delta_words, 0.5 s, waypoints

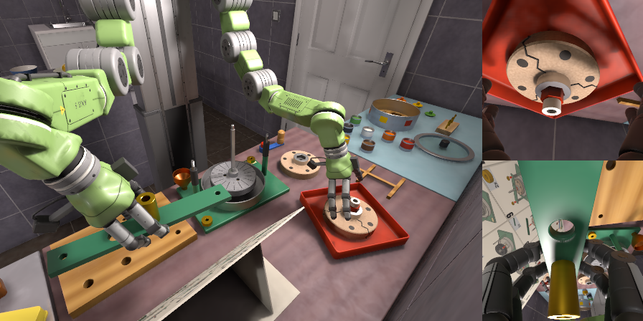R -157 347 278, 32 92 23, -56 -1 83, 26, tips 18 -22 145, 18 20 145, -18 27 146, -18 -26 146. L 323 517 519, 38 90 -23, 52 0 86, 126, tips 18 92 135, 18 -91 135, -18 -92 135, -18 92 135. Base. Camera 590, 1 59 80, 100 -1 0

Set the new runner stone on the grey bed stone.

R left 1 up 5 away 1 tipright 1 close 15t500511496i501483494m501468485r502531486 L left 39 up 20 away 102 ccw 15 close 1t500500500i500499499m500500500r500499500 B500500500
